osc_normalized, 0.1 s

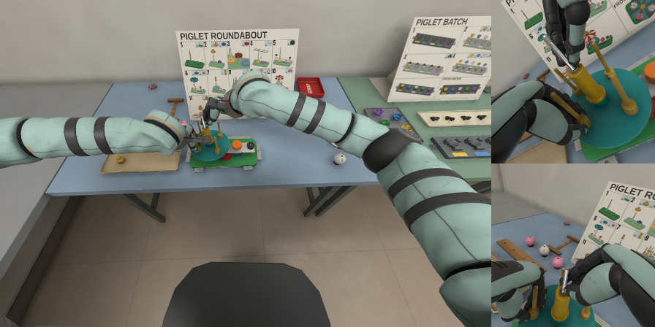R 546 125 152, -19 55 -82, 94 33 1, 0, tips 9 37 102, 20 44 106, 4 42 105. L 510 164 85, 4 -13 -99, -97 -26 0, 3, tips 13 -30 104, 22 -51 107, 5 -41 102. Base. Head 1 46. Camera 172 2 517, 54 1 -84, 2 -100 0

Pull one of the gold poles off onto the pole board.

[0.000, 0.000, 0.000, 0.000, 0.000, 0.000, 0.99, 0.000, 0.000, 0.000, 0.000, 0.000, 0.000, 0.000, 0.000, 0.000, 0.000, 0.000, 0.000, 0.000, 0.000, 0.000, 1.00, 0.000, 0.000, 0.000, 0.000, 0.000, 0.000, 0.000, 0.000, 0.000, 0.000, 0.000, 0.000, 0.000, 0.000]
